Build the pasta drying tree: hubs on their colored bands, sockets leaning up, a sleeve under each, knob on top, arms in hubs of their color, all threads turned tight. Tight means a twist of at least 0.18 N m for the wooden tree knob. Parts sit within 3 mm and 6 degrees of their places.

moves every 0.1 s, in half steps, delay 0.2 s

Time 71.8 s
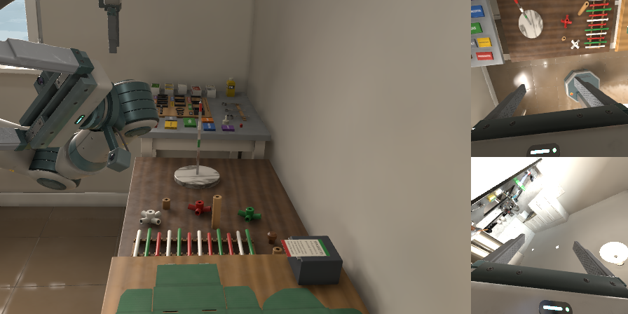C522 R426525357447463423570430485128e411600455 L401564632500600500517500402128e319512648

R548408549471528580500e465574397
R553422552473532574500e465562395
R558434562470536572500e463554396
R565448575466538571500e459548396
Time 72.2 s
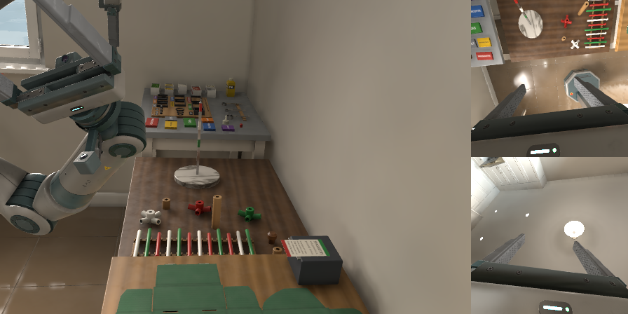C522 R435506368467427441594471483128e404615438 L401564632500600500517500402128e319512648

R571462588462542569500e457544396
R575480600458544566500e453538397
R578500611451546562500e451532395
R581520623445548561500e447526394
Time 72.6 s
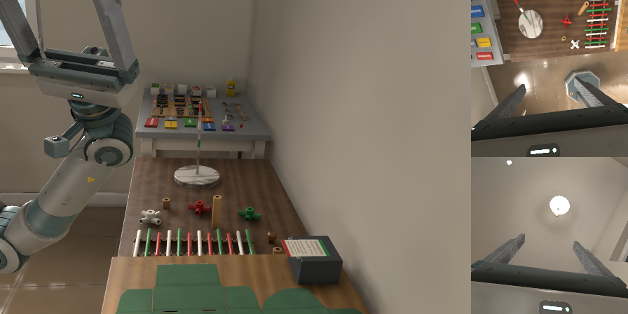C522 R448497382493407463592508462128e396623420 L401564632500600500517500402128e319512648

R585544633437550560500e442520388
R585564635425554559500e441510378
R580574615416554554500e442494370
R570568582417548550500e452474369
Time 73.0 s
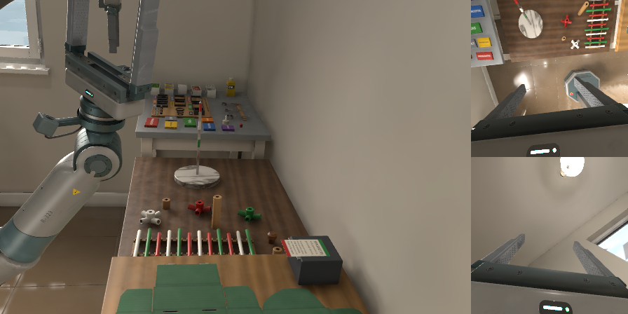C522 R464502406524403495569521430128e386627401 L401564632500600500517500402128e319512648

R562556545427540545500e463456376
R556548528437532544500
R554554528445524547500
R551574540450516550500
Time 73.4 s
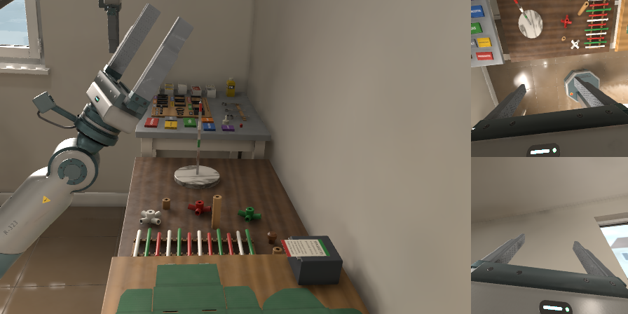C522 R477515421556422527541498409128e378622380 L401563632500600500517500402128e319512648

R546598551452510554500
R537624558453504558500
R524646562453500560500
R509650561457494560500
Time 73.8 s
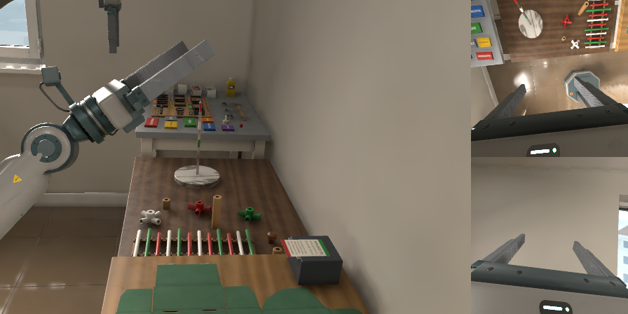C522 R487530429579455540535480409128e376611365 L401564632500600500517500402128e319512648

R499634561468486552500
R491608558479482545500e515420460
R488592552487482540500e516424468
R485584540490484537500e515426470
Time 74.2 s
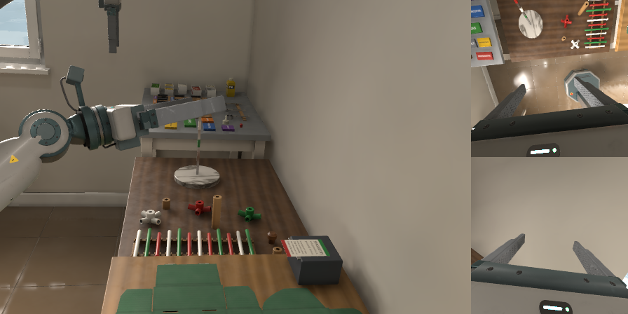C522 R489556440586495551548473416128e376597354 L401563632500600500517500402128e319512648

R483582526494486537500e509430473
R479582513494490537500e505436475
R478582499494494537500e501438476
R476580489494496537500e499444478
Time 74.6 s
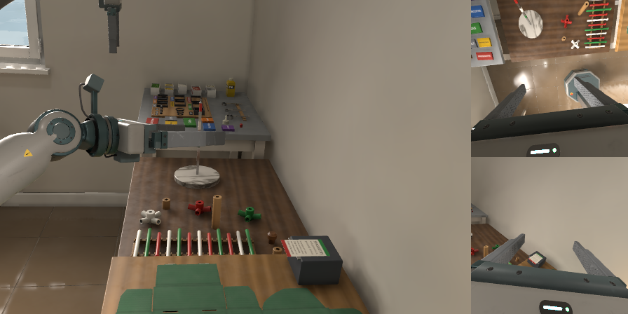C522 R487572447579518558561482423128e377584349 L401564632500600500517500402128e319512648

R475578479496498535500e496448480
R475574473496502535500e491452479
R474572465498504532500e490456481
R473568461498506532500e490460483
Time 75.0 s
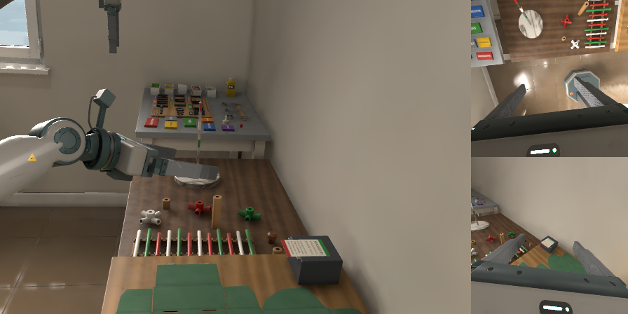C522 R483587445572537559565494424128e376574344 L401563632500600500517500402128e319512648

R473566457500506530500e488464485
R470562455500508530500e486468486
R469558457500508530500e488470487
R463554462500508530500e489476489
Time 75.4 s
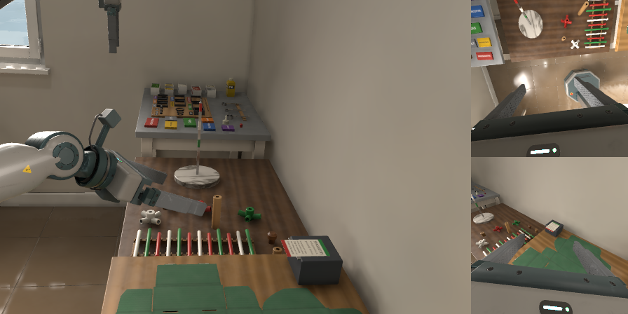C522 R479600438566551556562507422128e373567341 L401563632500600500517500402128e319512648

R456552473498506531500e493480493
R448554484496502531500e497478494
R439552497496500531500e504482500
R432548508494496531500e508488503
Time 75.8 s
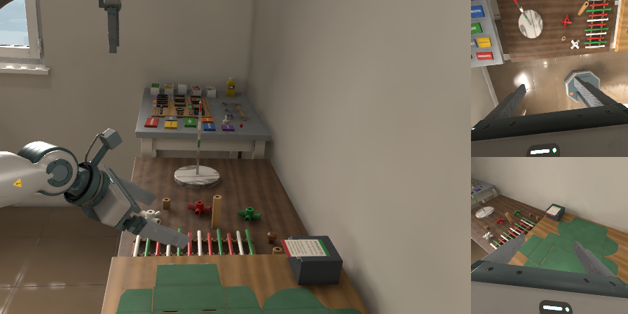C522 R472610432557563553556518419128e370563339 L401563632500600500517500402128e319512648

R429544517492494531500e513494507
R428538519491492529500e517494510
R430534519491492527500e517494510
R434528518491492523500e517496510
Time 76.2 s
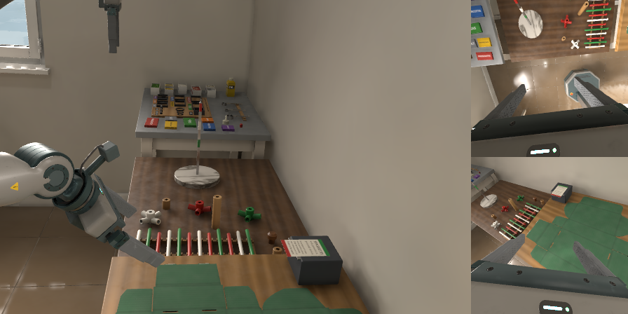C522 R460620433543575551553525419128e371560339 L401563632500600500517500402128e319512648

R439522515492492521500e517494510
R447518512492494519500e517494510
R455512509494494515500
R461508507493494513500
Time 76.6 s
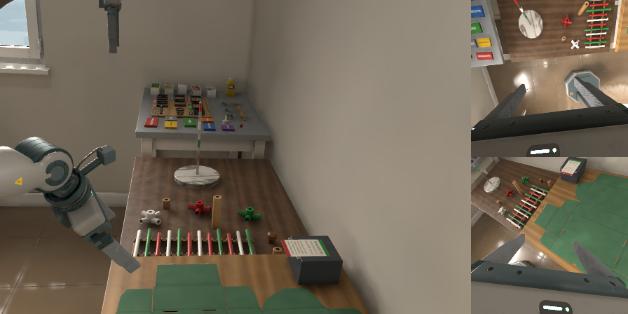C522 R449625436529582549553529420128e374559340 L401564632500600500517500402128e319512648

R468508504495496509500
R478504503497496506500
R486502500498498504500
hold
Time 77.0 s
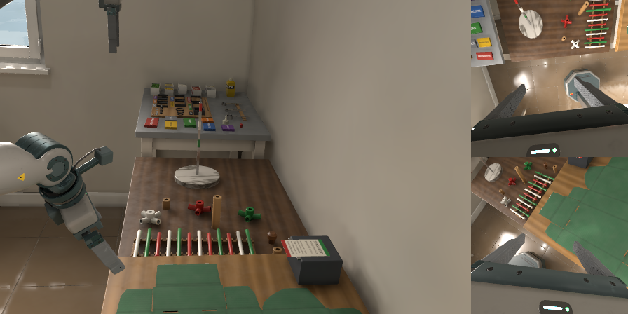C522 R442627438521586546553530421128e375559341 L401563632500600500517500402128e319512648

hold
R498498500
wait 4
R496498498
hold
hold
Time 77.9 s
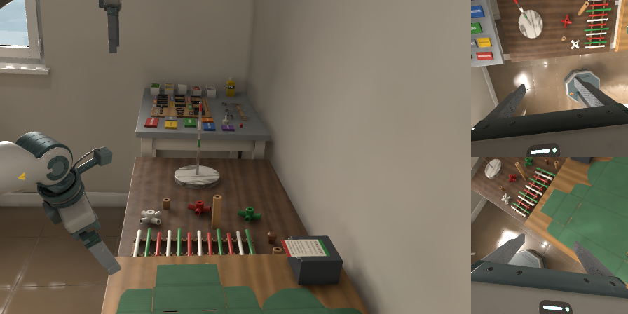C522 R441627438519587546553530421128e375559341 L401563632500600500517500402128e319512648

hold
hold
R498498500 B503502500
B508507501
B513513503
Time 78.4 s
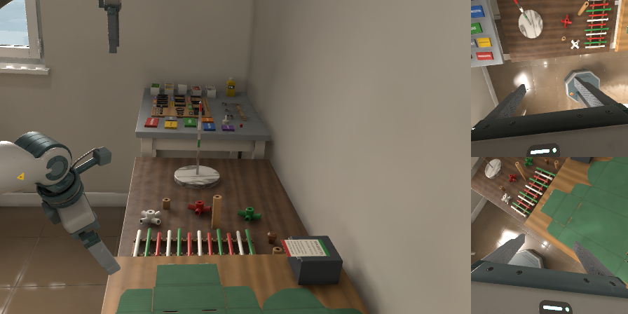C522 R441627438519586546553530421128e375559341 L401563632500600500517500402128e319512649

B519518504
B525522504
B530527505
B534532506
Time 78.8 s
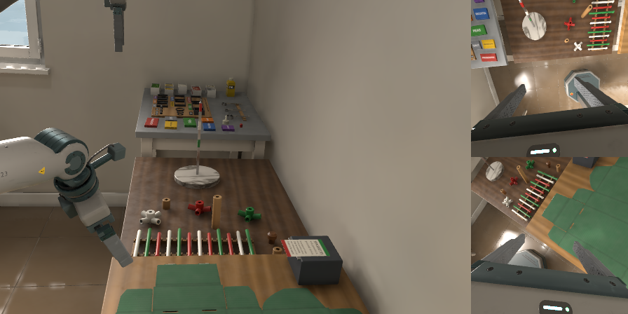C522 R448627448519586547554530422128e383559351 L406563641500600500518500402128e324512657

B538535506
B542538507
B545541508
B548544508
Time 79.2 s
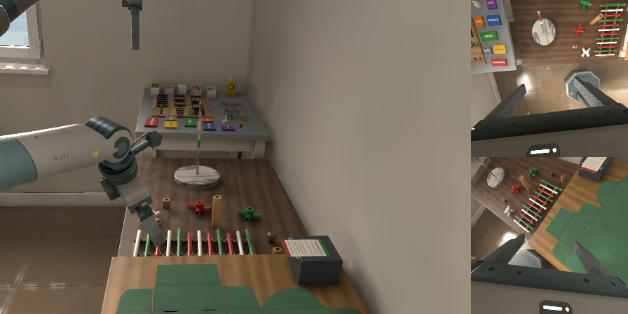C522 R463627469518586547556530423128e399559371 L417563662500600500520500402128e335512676

B549546508
B551547509
B551547509
B551547509
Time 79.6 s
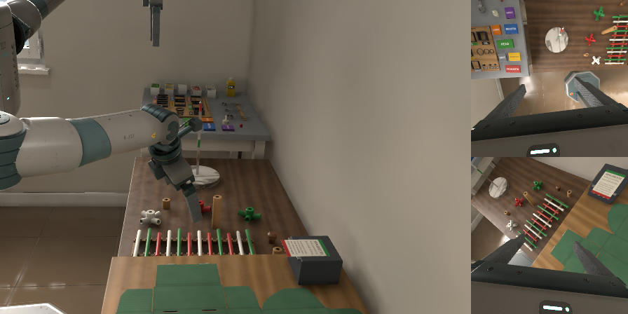C522 R481627498517587547558530424128e420559397 L431564689500600500523500403128e347512701

B550547509
B550545509
B548543508
R498498498 B545541508
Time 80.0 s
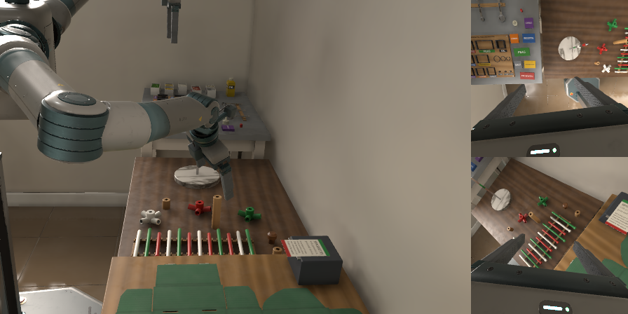C522 R499627527515587548560530426128e441559425 L443564717500600500525500403128e360512727

B541538507
B537534507
B533531506
B529527505
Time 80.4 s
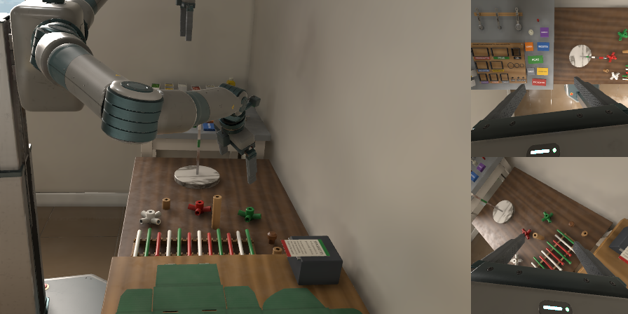C522 R514627552514587548561530427128e458559448 L453564741500600500528500404128e369512748

B524522504
B518516503
B512511502
B507506501
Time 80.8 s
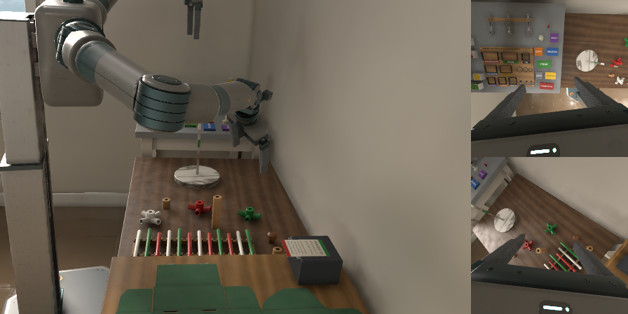C522 R522627567514587548562530428128e467559462 L459564755500600500529500404128e375512761

hold
hold
hold
hold
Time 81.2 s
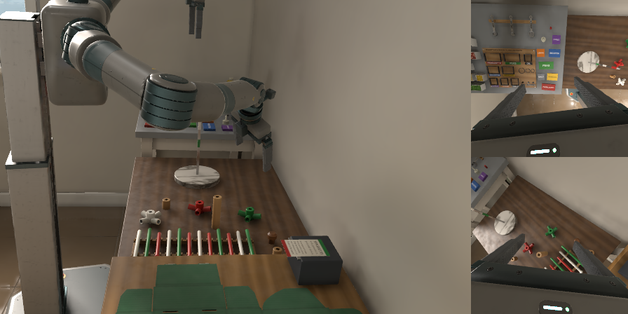C522 R523627569514587548562530428128e468559464 L460563756500600500529500404128e376512763

hold
hold
hold
hold
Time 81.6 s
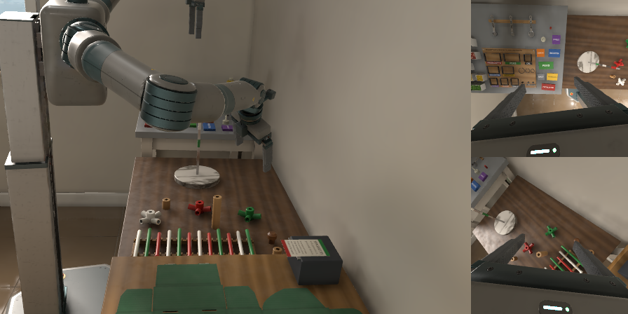C522 R523627569514587548562530428128e469559465 L460564757500600500529500404128e376512763

hold
hold
hold
R485512496500496498460
R471530491499488492460
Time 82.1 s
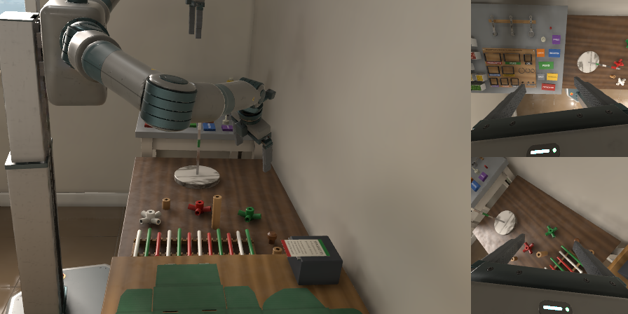C522 R523627569514587548562530428128e469559465 L460563756500600500529500404128e376512763

R454552485502468482460
R442566483503448471465
R433574482508436465500
R432574484512434464500
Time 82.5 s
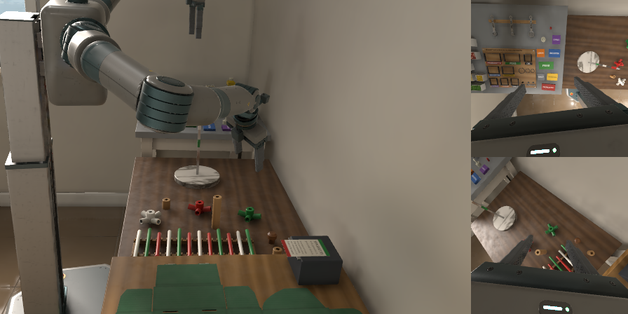C522 R517634567514586550573526437072e464561461 L460564757500600500529500404128e376512763

R434570486516440468500
R442564489517444472500
R449568494517450476500
R456578503518454480500
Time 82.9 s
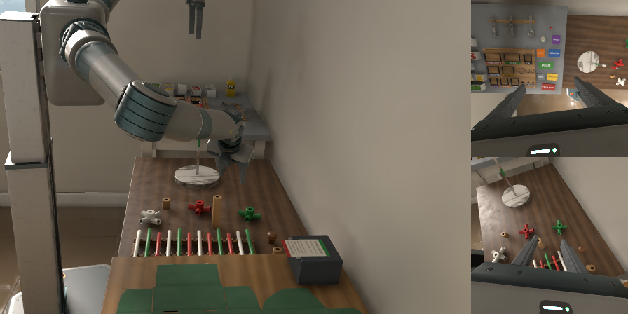C522 R505647565509579561596511472060e456563456 L460563756500600500529500404128e376512763

R465580510516464486500
R479568513
R491544511503492496500
R497520506
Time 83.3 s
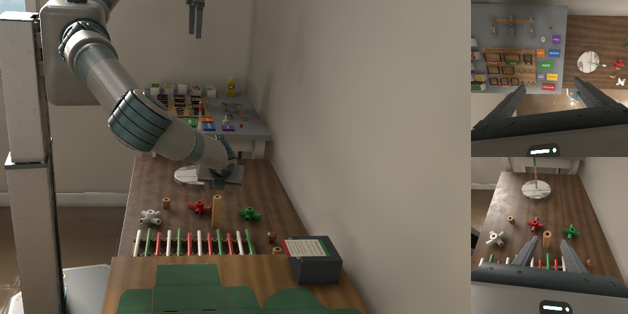C522 R498661566500571570600501499060e457570458 L460563756500600500529500404128e376512763

R498506502
Re509496505
hold
hold
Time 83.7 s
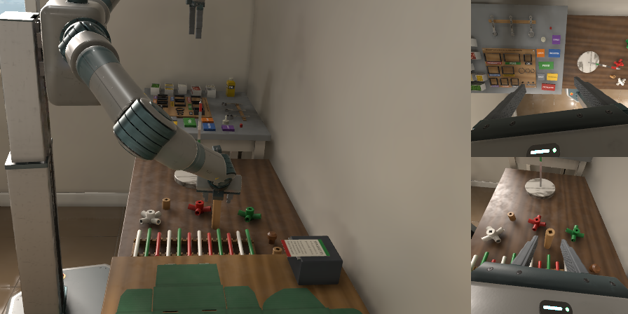C522 R497666567500571571600500501060e458572459 L460563756500600500529500404128e376512763

hold
hold
R497508508500500500486
R496518521
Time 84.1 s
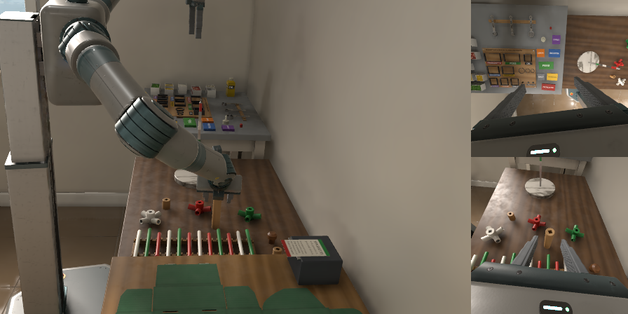C522 R498666567500571571600500501060e458571460 L460564756500600500529500404128e376512763

R498530534
R499538542
R497540543
R496536537
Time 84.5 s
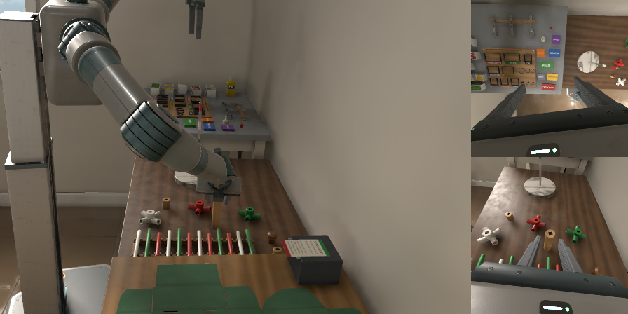C522 R497671572499571571600500501046e462576463 L460563756500600500529500404128e376512763

R497526527
R498516518
R497508510
R498502502500500500460
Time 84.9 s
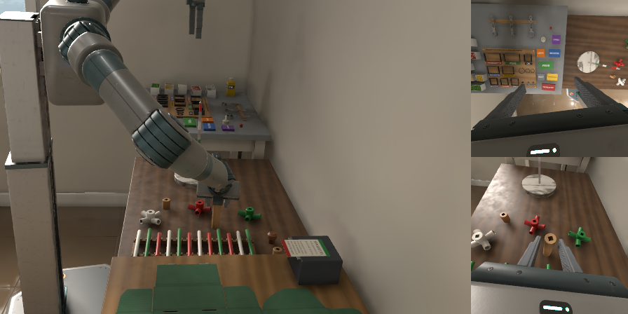C522 R497676578499571571600500501046e466580468 L460564757500600500529500404128e376512763

R498500498500500500460
R498498498500500500473
hold
hold
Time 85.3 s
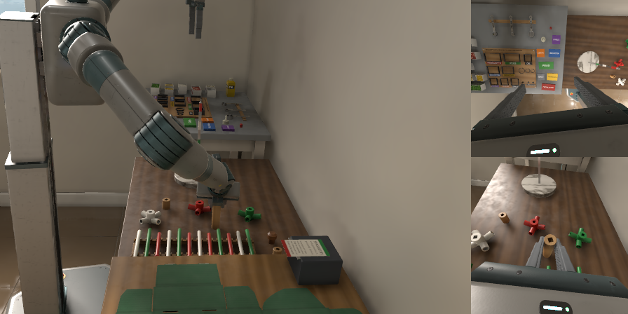C522 R497677578499571571600500501026e466581468 L460563757500600500529500404128e376512763

R500498500
R500496500
R500482500
R498460500
R497434506
R494412517500498500500e505458489
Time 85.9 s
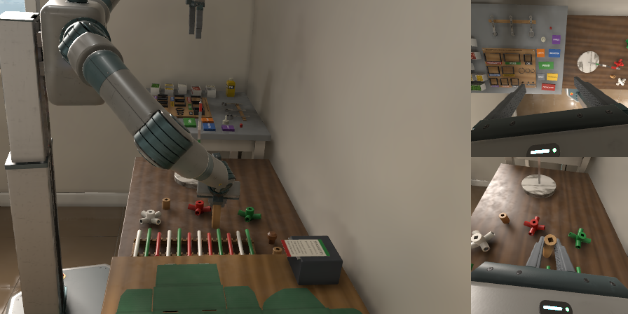C522 R497674578499571571600500501026e466579467 L460564757500600500529500404128e376512763

R487402540500492500500e518462502
R481400561500484500500
R476400582500470500500
R471398594500458500500
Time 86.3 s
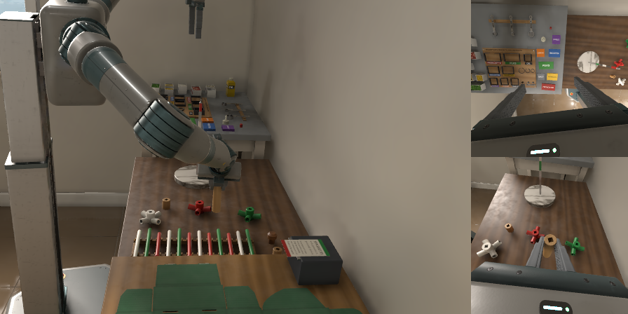C522 R496658584497571570600500505026e468572467 L460563756500600500529500404128e376512763

R468394601502450500500
R466394601502446502500e587484590
R466392601502446502500e591478604
R466392599500446500500e591476618
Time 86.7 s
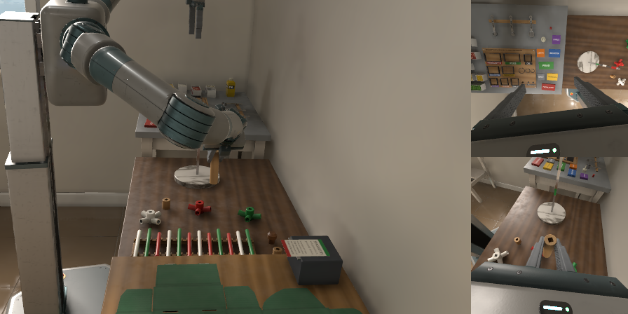C522 R491639602477571567594500533026e481571479 L460564757500600500529500404128e376512763

R465392597500446500500e586476629
R465394595500446500500
R467394595502446500500
R467394595502446500500
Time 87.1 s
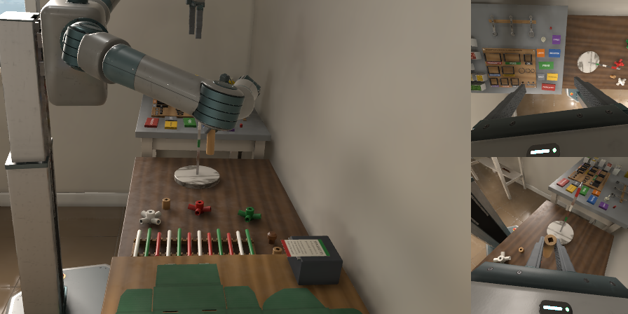C522 R485619620455571554577500564026e497565501 L460564757500600500529500404128e376512763

R469394594502446500500e554454667
R469394594500446500500
R471400594500448500500
R471410594500452500500
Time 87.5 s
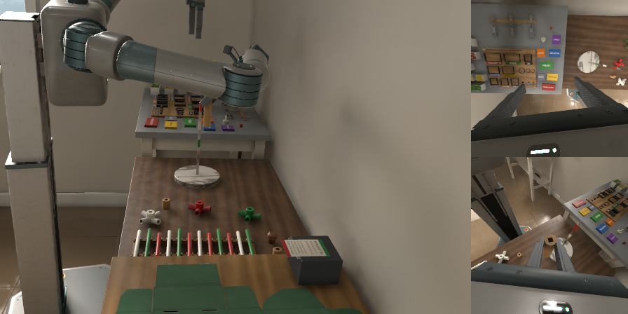C522 R480600638439571535550500586026e508558530 L460564757500600500529500404128e376512763

R473434594502462500500e501460659
R473456594502474500500
R476480587502486500500
R480496581
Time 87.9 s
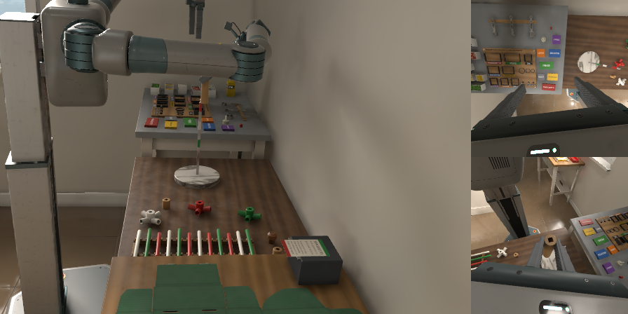C522 R475587657432571518526500597026e509550560 L460564757500600500529500404128e376512763

R486504564
R488506548e489498556
R493504525e492496535
R495500509
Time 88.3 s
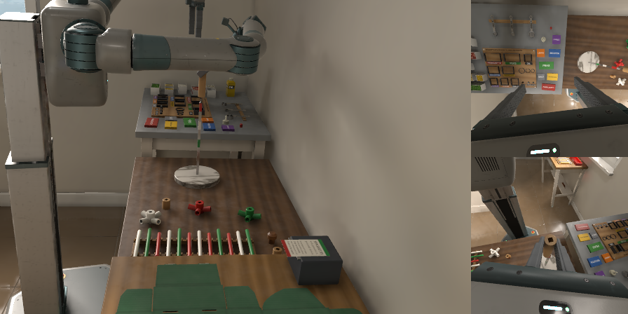C522 R472587670431570516523500597026e506550575 L460564757500600500529500404128e376512763

hold
R500498496500500500500
R500498496
hold
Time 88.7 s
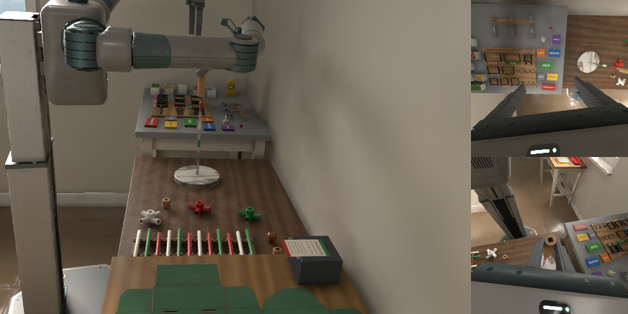C522 R472588671431571517524500597026e506549576 L460564757500600500529500404128e376512763

hold
hold
R497496494
hold
hold
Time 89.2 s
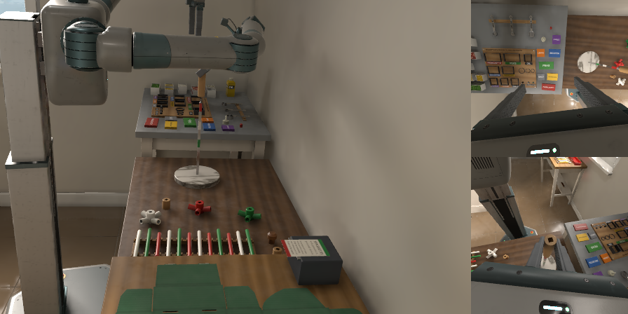C522 R472588671431571516524500597026e506549576 L460564757500600500529500404128e376512763

hold
R497506494
R499514494
R499522494
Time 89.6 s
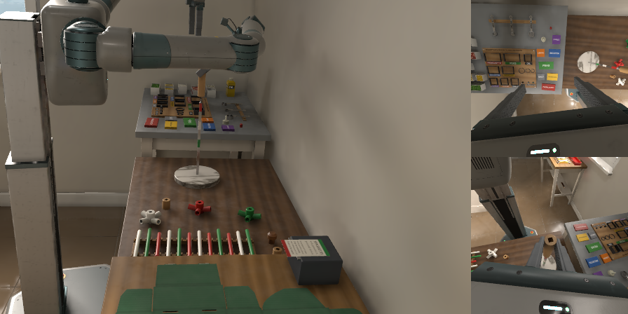C522 R472588671431571517524500597026e506549576 L460564757500600500529500404128e376512763

R500524496
R498526496
R498526496
R498530496
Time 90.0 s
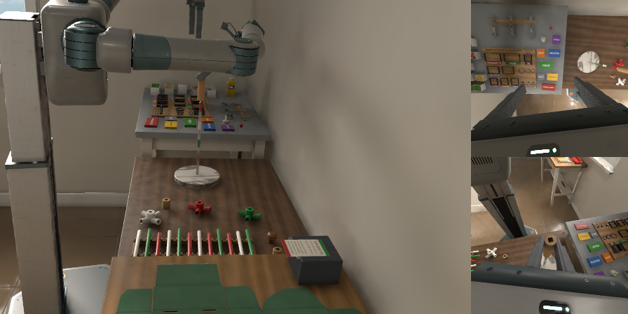C522 R472592671431570517524500597026e506553575 L460564757500600500529500404128e376512763

R498538498
R498558496e497534504
R500576496e495542507
R500590496e495546505
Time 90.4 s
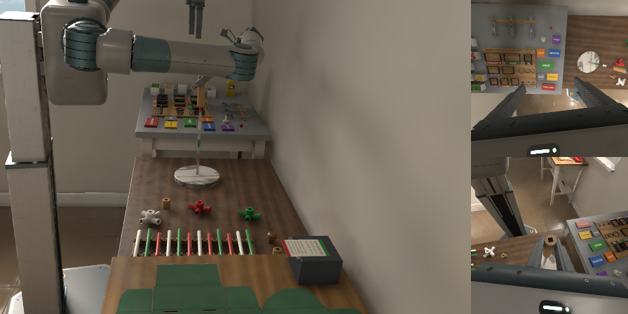C522 R472600671431570517524500597026e506557575 L460564757500600500529500404128e376512763

R498598496
R498600496
R500600496
R500600496e485554512
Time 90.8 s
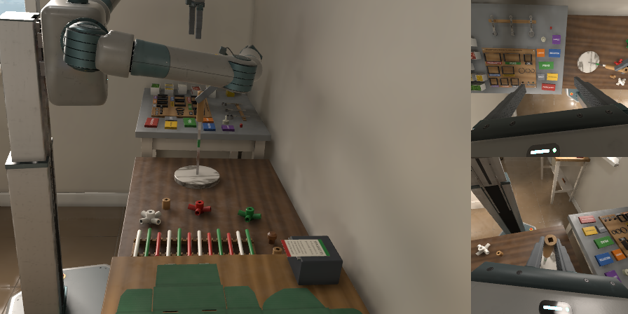C522 R472617671431570517524500597026e505567575 L460564757500600500529500404128e376512763

R498600496e484552514
R500600496e482552514
R500600496e480556517
R500600496e478556519
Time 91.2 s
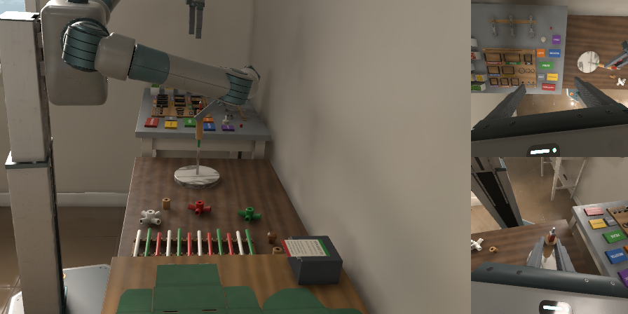C522 R472636671431570517524500597026e502577576 L460564757500600500529500404128e376512763

R500600496e474556519
R500598496e472554521
R500598496e471552526
R498590496e471546526
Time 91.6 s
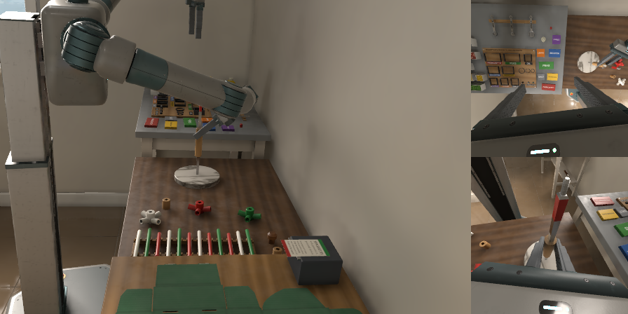C522 R472655671431570517524500597026e498587579 L460563757500600500529500404128e376512763

R500576496
R500552498
R500532496500500498520
hold
